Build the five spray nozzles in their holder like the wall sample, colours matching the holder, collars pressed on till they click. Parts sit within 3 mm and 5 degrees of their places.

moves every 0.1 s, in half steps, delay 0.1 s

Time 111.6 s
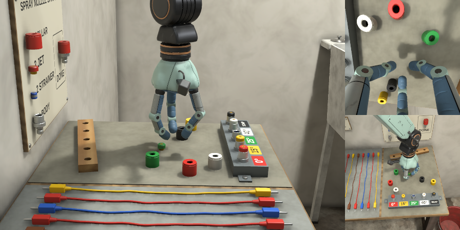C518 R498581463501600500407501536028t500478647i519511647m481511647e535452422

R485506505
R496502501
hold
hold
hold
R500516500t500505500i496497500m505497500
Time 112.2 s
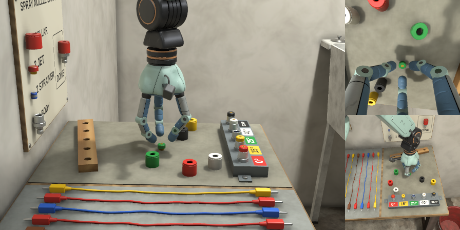C518 R494582464500600500407500536028t500478647i519511647m481511647e534454422

R500530500
R500526500t500505500i495497500m505497500
R500514500t500505500i495497500m505497500
R500506500t500505500i495497500m505497500
Rt500505500i495497500m505497500
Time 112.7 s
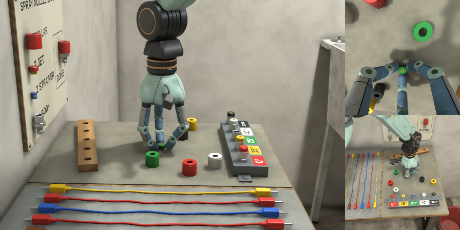C518 R494587464500600500407500536015t500485647i514508647m487508647e532457424

Rt500502499i496498498m505498498
Rt500505497i492496495m509495495
R504494499500498500500t500506496i491495494m510495494
R512482500500496500500m509495494
R535474501500494500500
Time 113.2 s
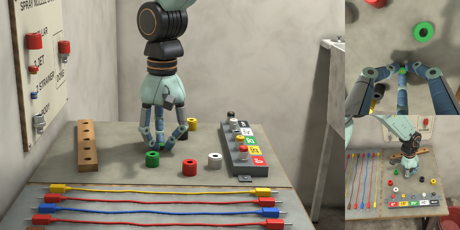C518 R495586464500600500406500535012t500486646i513507647m488507647e533455424

R559470501500492500500
R577470503500492500500
R587472502498490500500
R589474503498490500500
R589474503500492498500
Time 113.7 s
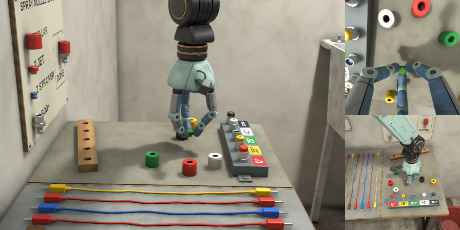C518 R511579464499600500404499528012t500486646i513507646m488507647e542446422

R581476501500492498500
R571478501500492498500
R551484502500492498500
R533490500
R515496499498498500500
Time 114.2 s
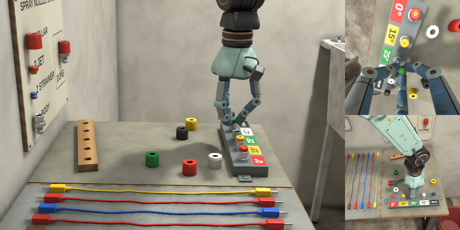C518 R532573465500600501402499520012t500486646i513507646m488507647e553438420

hold
R500500502
hold
hold
hold
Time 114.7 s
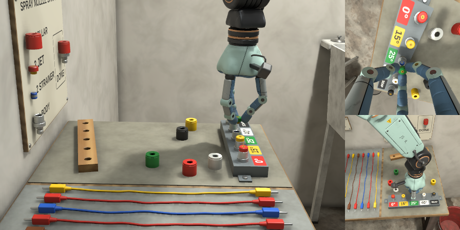C518 R534572465500600500402500519012t500486646i513507646m488507647e554438420

R500512500
R502522502
R502522502
R500516500
R500514500
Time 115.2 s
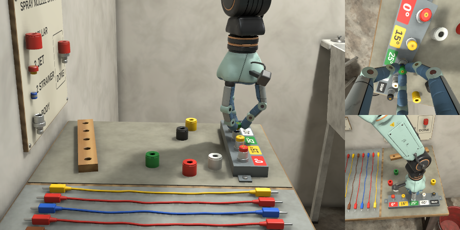C518 R534576465500600500402500520012t500486646i513507646m488507647e553440422

R500512500
hold
R500502500
hold
hold
hold
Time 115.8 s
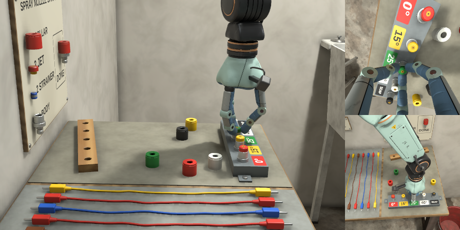C518 R534578465500600500402500520012t500486646i513507646m488507647e552441424

Rt500503499i496498498m504498498
R500502500t500501500i499500500m501500500
Rt500498500i502501500m498501500
Rt500496500i504502500m496502500
Rt500494500i505503500m494503500
hold
